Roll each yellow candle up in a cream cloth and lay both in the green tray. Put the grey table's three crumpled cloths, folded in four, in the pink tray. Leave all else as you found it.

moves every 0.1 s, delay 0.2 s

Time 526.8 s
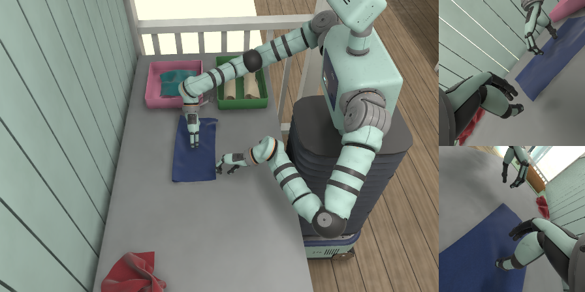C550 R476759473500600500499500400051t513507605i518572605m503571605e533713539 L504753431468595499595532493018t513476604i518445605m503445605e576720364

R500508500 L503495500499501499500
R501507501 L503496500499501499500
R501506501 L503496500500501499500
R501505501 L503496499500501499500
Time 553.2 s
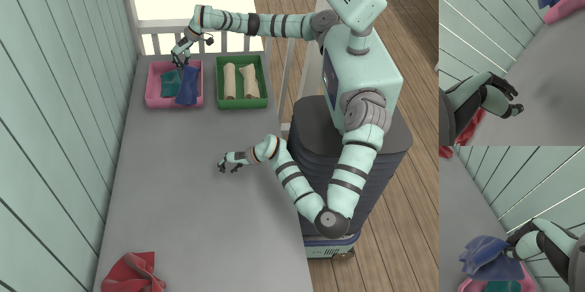C550 R465705517500600501405500467001t513529605i518542606m503543605e534694573 L507750430472596499595527488018t513476604i518445605m503445605e576716361

R507506474499494500500
R508508474500494500500
R508509475500494500500
R507509476499494500500
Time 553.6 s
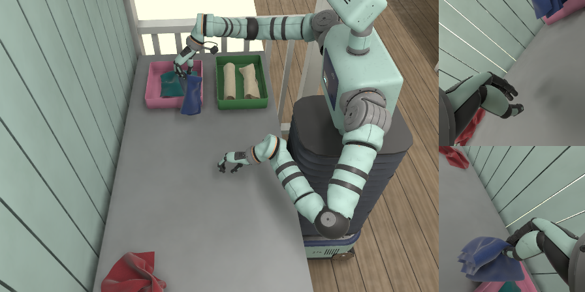C550 R469708504500600501410500457001t513529605i518542606m503543605e532696566 L507750430472596499595527488018t513476604i518445605m503445605e576716361

R506510477499494500500
R505509482500495500500e498510486
R504506488500497500500
R503503494
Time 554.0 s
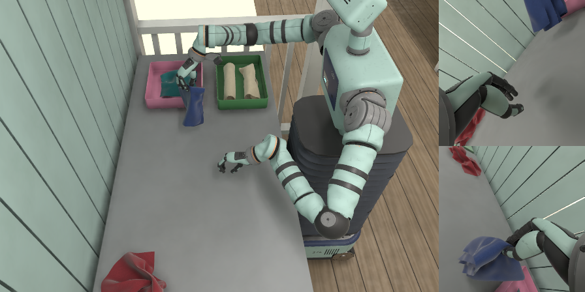C550 R471712495500600500413500450001t513529605i518542606m503543605e531698562 L507750430472596499595527488018t513476604i518445605m503445605e576716361

hold
hold
hold
hold
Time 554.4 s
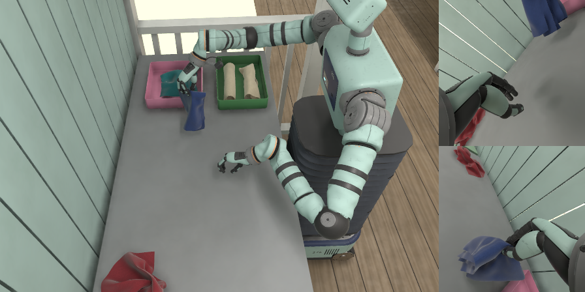C550 R471714492500600500414500448001t513529605i518543606m503543605e531701559 L507750430472596499595527488018t513476604i518445605m503445605e576716361

hold
hold
R501498501
hold
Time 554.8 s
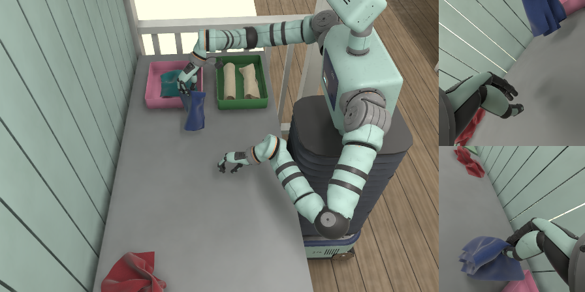C550 R471714492500600500414500448001t513529605i518542606m503543605e531701559 L507750430472596499595527488018t513476604i518445605m503445605e576716361

hold
hold
hold
hold
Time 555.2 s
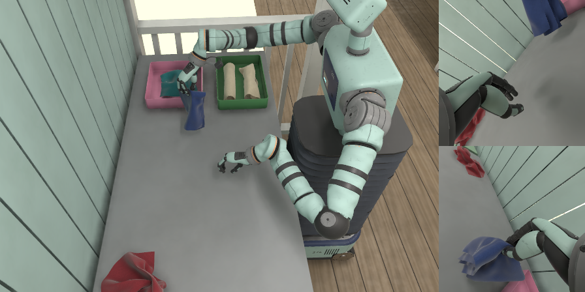C550 R471714492500600500414500448001t513529605i518543606m503543605e531701559 L507750430472596499595527488018t513476604i518445605m503445605e576716361

hold
hold
hold
hold
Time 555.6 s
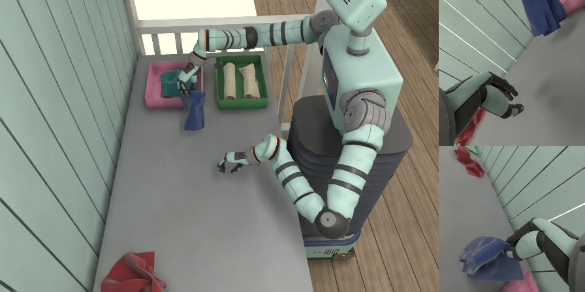C550 R471714492500600500414500448001t513529605i518542606m503543605e531701559 L507750430472596499595527488018t513476604i518445605m503445605e576716361

hold
hold
hold
hold
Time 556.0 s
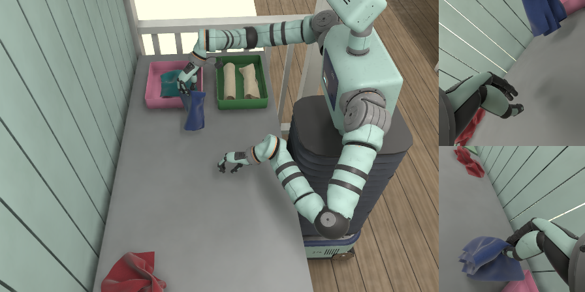C550 R471714492500600500414500448001t513529605i518542606m503543605e531701559 L507750430472596499595527488018t513476604i518445605m503445605e576716361

hold
hold
hold
R498501503500496501500
R494504505500492502500
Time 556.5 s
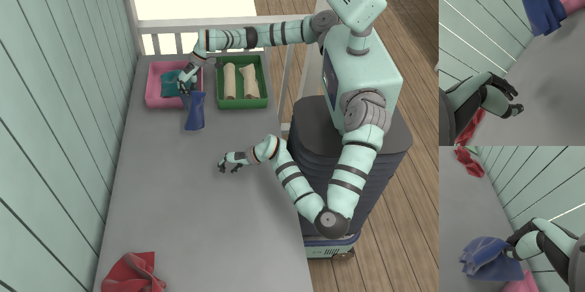C550 R471714492500600500414500448001t513529605i518542606m503543605e531701559 L507750430472596499595527488018t513476604i518445605m503445605e576716361

R491507508500489503500
R489509510501485503500
R489508511501484503500
R489507512500484504500
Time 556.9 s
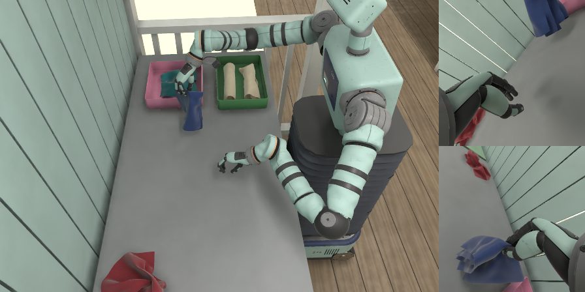C550 R468717495497600501422498437001t513529605i518542606m503543605e531702560 L507750430472596499595527488018t513476604i518445605m503445605e576716361

R489507513500484504500
R490507513501485503500
R491505515501488503500
R491504516501491504500
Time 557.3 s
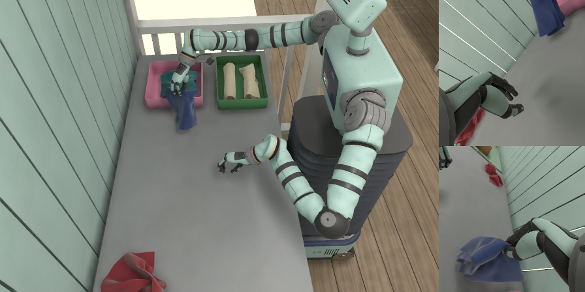C550 R461721501492600500443495418001t513529605i518543606m503543605e532704560 L507750430472596499595527488018t513476604i518445605m503445605e576716361

R492504517501492504500
R493503518501492503500
R493502519501492503500
R494502519502492504500
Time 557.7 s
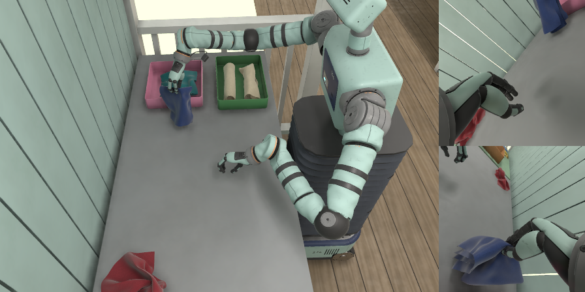C550 R457724507487599500454494412001t513529605i518543606m503543605e532704561 L507750430472596499595527488018t513476604i518445605m503445605e576716361

R496502518502494503500
R498501517501496502500
R500500516500497502500
R500500516500498502500
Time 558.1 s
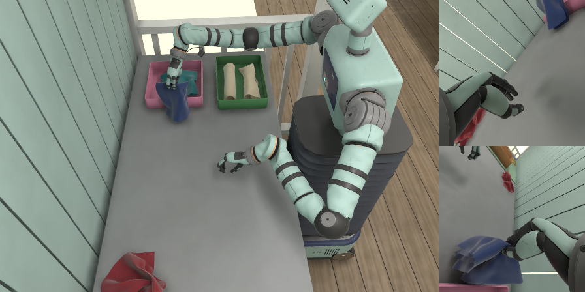C550 R454725516483598500464494407001t513529605i518542606m503543605e533704563 L507750430472596499595527488018t513476604i518445605m503445605e576716361

R500500516501499502500
R501500516501499502500
R502500515
R502500515500499501500
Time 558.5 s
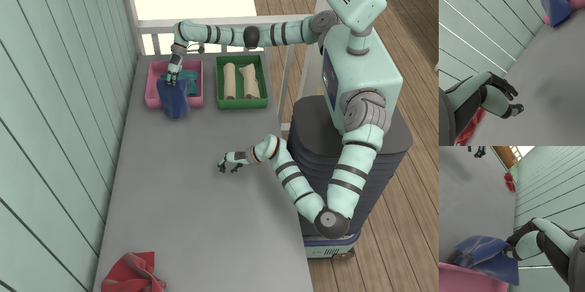C550 R453726523480598500467493406001t513529605i518542606m503543605e534704567 L507750430472596499595527488018t513476604i518445605m503445605e576716361

R501500515500499502500
R501501515
R501501515501499502500
R501502515502499502500
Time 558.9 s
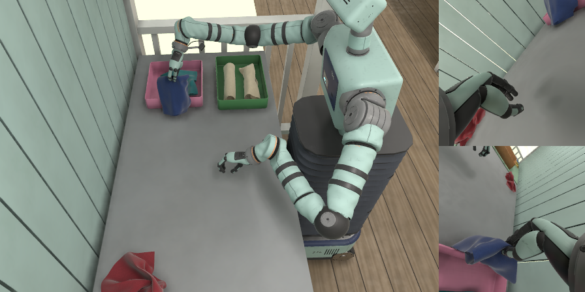C550 R453727529478597500468492405001t513529605i518542606m503543605e536705569 L507750430472596499595527488018t513476604i518445605m503445605e576716361

R501503514503500502500
R501503514502500502500
R502503514502499502500
R502504514502500502500
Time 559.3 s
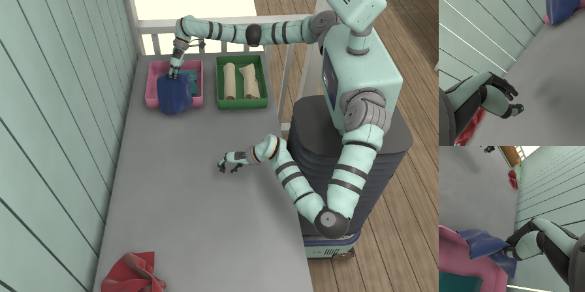C550 R453729536475597502469494405001t513529605i518542606m503543605e537706572 L507750430472596499595527488018t513476604i518445605m503445605e576716361

R501505514502500502500
R501505514502500502500
R501504511502500502500
R501502507
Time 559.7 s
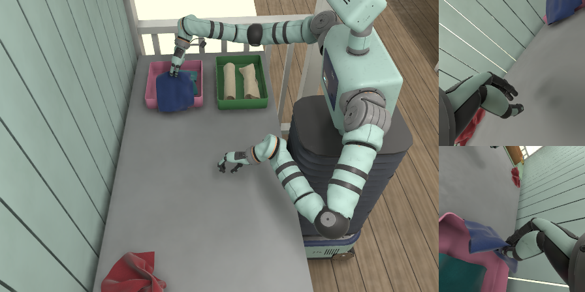C550 R453732543472596505470496405001t513529605i518542606m503543605e540707575 L507750430472596499595527488018t513476604i518445605m503445605e576716361

R501500504501500500500
hold
hold
hold
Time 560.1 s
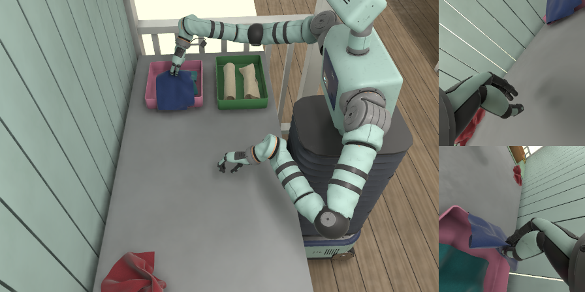C550 R453733545471595507470497405001t513529605i518542606m503543605e540707576 L507750430472596499595527488018t513476604i518445605m503445605e576716361

hold
R502499499
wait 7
R501500502500500501500
R501502505501500501500
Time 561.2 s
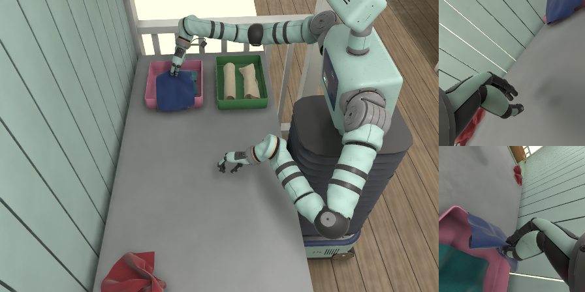C550 R453733545471595507470498405001t513529605i518542606m503543605e540707576 L507750430472596499595527488018t513476604i518445605m503445605e576716361

R502505509502500502500
R502507511502501502500
R501507512502501502500
R501508512502500503500
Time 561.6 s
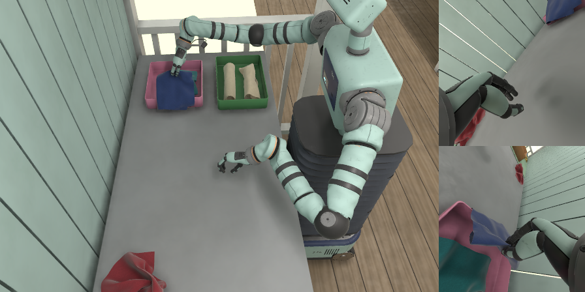C550 R453736548469595509470499405001t513529605i518542606m503543605e542709577 L507750430472596499595527488018t513476604i518445605m503445605e576716361

R501507512502501503500
R502507512502501502500
R502506512502501502500
R501506512502501502500
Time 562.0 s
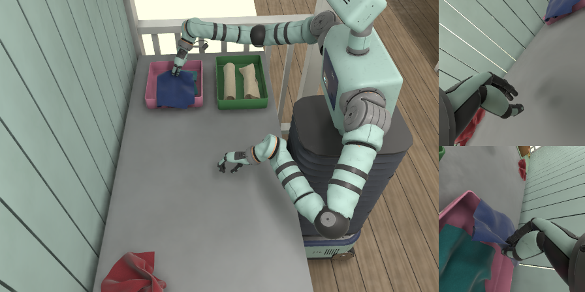C550 R453740554465593512469501405001t513529605i518542606m503543605e544711579 L507750430472596499595527488018t513476604i518445605m503445605e576716361

R501507513502500502500
R502506513502500502500
R502505513501501502500
R502506513501501501500
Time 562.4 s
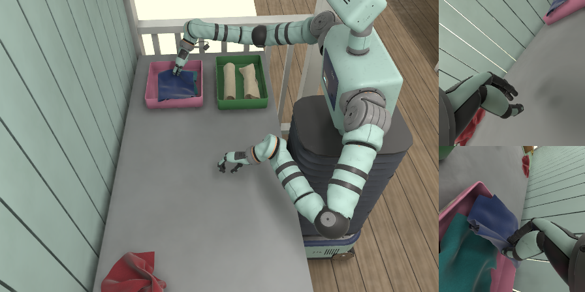C550 R453743560463592515468502405001t513529605i518542606m503543605e546712580 L507750430472596499595527488018t513476604i518445605m503445605e576716361

R502505513502501501500
R501504512
R501504512501500501500
R501503512
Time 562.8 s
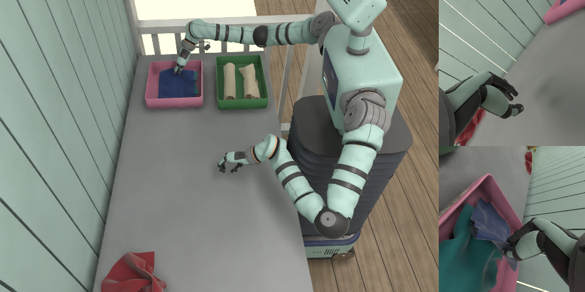C550 R453746565461591517467503406001t513529605i518542606m503543605e547713582 L507750430472596499595527488018t513476604i518445605m503445605e576716361

R501503512
R501503511501501500500
R501501508
R501500506
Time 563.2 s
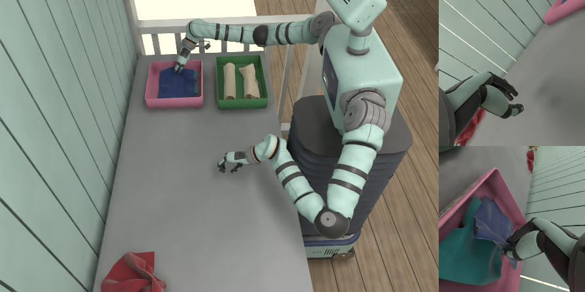C550 R453749571461590518467504406001t513529605i518542606m503543605e547713582 L507750430472596499595527488018t513476604i518445605m503445605e576716361

hold
hold
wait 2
R502500501
R502502503499499500500
